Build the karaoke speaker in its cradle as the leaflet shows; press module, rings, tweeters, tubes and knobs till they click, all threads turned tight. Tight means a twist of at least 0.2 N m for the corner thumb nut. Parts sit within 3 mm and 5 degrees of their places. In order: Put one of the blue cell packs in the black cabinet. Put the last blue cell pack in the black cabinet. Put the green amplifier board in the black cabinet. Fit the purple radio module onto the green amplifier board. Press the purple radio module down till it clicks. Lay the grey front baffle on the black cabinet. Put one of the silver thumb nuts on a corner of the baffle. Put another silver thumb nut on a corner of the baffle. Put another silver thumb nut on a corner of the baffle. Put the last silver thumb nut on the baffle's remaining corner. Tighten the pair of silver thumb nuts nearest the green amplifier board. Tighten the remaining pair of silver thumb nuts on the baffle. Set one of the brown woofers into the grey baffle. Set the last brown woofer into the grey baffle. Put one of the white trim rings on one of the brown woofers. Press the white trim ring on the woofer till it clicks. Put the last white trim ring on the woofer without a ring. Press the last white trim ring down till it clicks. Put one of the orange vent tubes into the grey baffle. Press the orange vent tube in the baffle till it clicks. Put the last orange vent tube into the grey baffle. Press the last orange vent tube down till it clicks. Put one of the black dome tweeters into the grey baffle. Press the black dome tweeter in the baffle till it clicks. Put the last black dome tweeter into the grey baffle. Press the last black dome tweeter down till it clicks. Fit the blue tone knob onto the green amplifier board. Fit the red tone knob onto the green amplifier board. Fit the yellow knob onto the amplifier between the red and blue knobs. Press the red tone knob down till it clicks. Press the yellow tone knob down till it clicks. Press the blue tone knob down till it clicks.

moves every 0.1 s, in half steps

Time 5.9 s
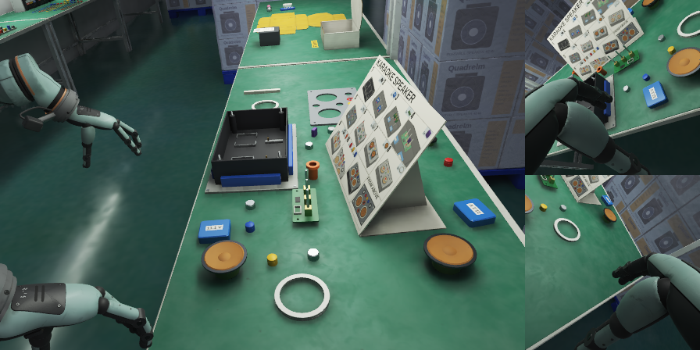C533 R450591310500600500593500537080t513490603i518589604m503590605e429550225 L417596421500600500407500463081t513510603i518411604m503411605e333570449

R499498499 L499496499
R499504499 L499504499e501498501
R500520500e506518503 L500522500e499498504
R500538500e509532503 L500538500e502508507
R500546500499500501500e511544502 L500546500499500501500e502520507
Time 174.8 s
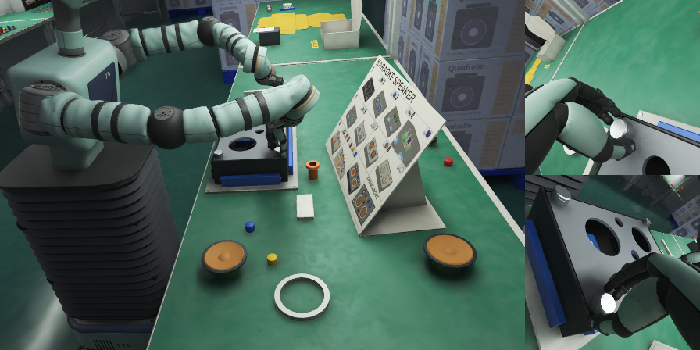C533 R500631476500600501455500589029t513519605i518560605m503560605e442591440 L505631546501600500445501416029t513481604i518440605m503440605e450578589

R493498502496502502500t500506500i500496500 Lm500505500
R494498500497502500500t500505500i500496500m500495500 L497498500500502503500t499496500i500505500m500505500
R494496500t500500499i500496500m500495500 Lt499496500i500505500m500505500
R494496500500502500500i500496500m500495500 L497496500500502500500t500501500i500503500m500506500
Ri500495500m500501500 Lt500497499m500502499
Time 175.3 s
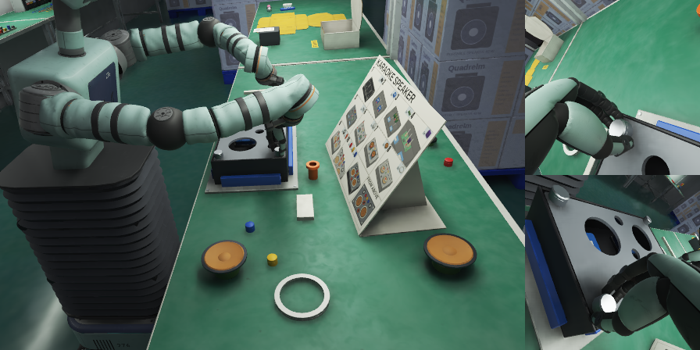C533 R499631476500600499456501590021t513521604i518555605m503554606e442591439 L505631546499600500444500417020t513478605i518445606m503446606e450579588

R494496500500504500500t500501500i499500500m500499499 L497496500500502500500t501489497i499506498m501503498
Rt501508499i499497499m500497499 L496498499500504500500t501483495i499510496m501504497
R496496499500508500500t501514496i499493497m501494498 L496496499500508500500
R497496500499520499500t501511498i500493498m501495499 L497496500499520499500t501484496i500510497m500507498
R496496502499556499500t501512497i500493498m500494498 L496496502499556499500t501485495i500511497
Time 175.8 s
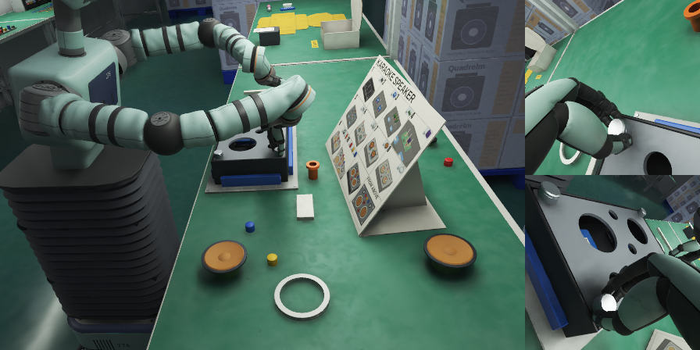C533 R499631476500600498464502593018t513523604i518554605m504554605e441592436 L505631545499600500437499422017t513475604i518446605m503445605e450580591

R496496502500592497500t501512497i500492498m500494498 L494496500500594500500t501484495
R497496500501610499500t501515495i499492497m500493497 L496496499500612500500t500483494
R497496500501614499500t502517495i499491497 L496496499497616500500i499512496m501507497
R497496500500612497500i499490497 L496496502497616500500
R497496500501612496500 L496496502499616499500
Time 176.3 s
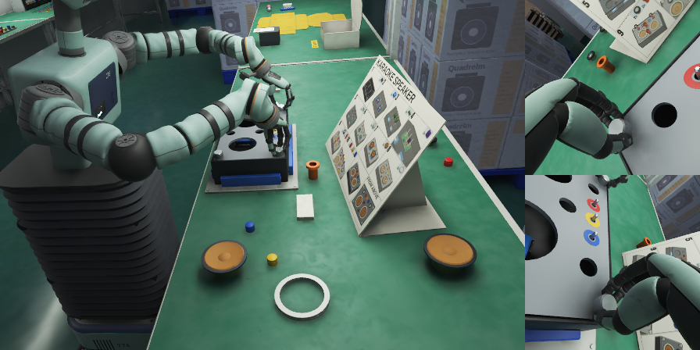C533 R499631476499600497567503575017t513524604i518553605m503554605e429593414 L504631545499600501403498523017t513475604i518446605m503445605e442590612

R497496500503612497500m501492497e495478490 L496496502499616499500
R497496500501612499500 L496496502497616500500
R499496501501614499500 L497496503497614500500
R497496500500614497500 L497496503497614500500
R497496500499614499500 L499496501499616501500
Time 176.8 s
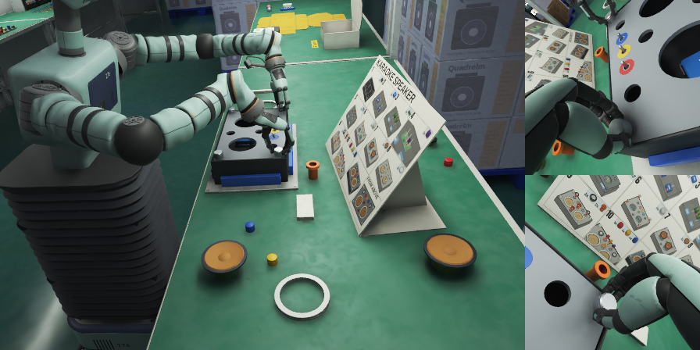C533 R500631476499600500597501477017t513525604i518554605m504555606e433587418 L504631546500600501476499597017t514475604i518446605m503446605e441596613

R499496499499614499500 L497494500499616501500
R499496499499612499500 L497494500499614501500
R497496500496604499500 L497494500499606501500
R497496500496566499500 L496494499500568500500
R497494500499524499500 L494494497501526499500
